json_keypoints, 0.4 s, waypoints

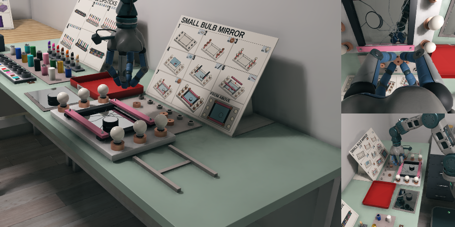R 566 -53 114, -1 0 -100, 71 70 -1, 20, tips 0 -19 157, 19 0 157, 0 20 157, -20 0 157. Camera -68 -1047 501, 58 72 -38, 79 -62 4
{"arm": {"points": [567.3, -52.7, 234.3, 551.8, -66.8, 114.4, 580.4, -38.6, 114.1], "thumb": [0.0, -19.1, 157.1], "index": [19.5, 0.0, 157.3], "middle": [0.0, 20.0, 157.3], "ring": [-19.7, 0.0, 157.0]}}

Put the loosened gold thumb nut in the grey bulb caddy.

{"arm": {"points": [630.0, -69.6, 179.8, 618.1, -73.0, 59.8, 642.5, -66.3, 59.8], "thumb": [0.0, -11.2, 153.6], "index": [7.3, 0.0, 151.2], "middle": [0.0, 7.1, 151.3], "ring": [-7.9, 0.0, 151.1]}}
